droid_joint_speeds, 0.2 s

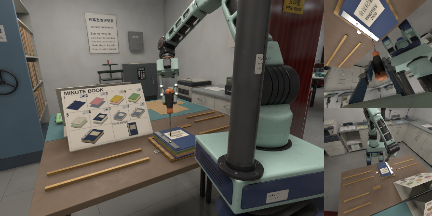R joints 4 30 28 97 8 88 -142, 342 182 243, -61 12 -78, -26 -96 6, 32. Torso joints 404. Base. Camera -381 355 411, 95 -18 -27, -20 -98 -3

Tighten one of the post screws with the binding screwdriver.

[-0.33, 0.28, 0.23, -0.37, -0.63, 0.40, -0.55, 1.00, 0.000, 0.000, 0.000, 0.00]
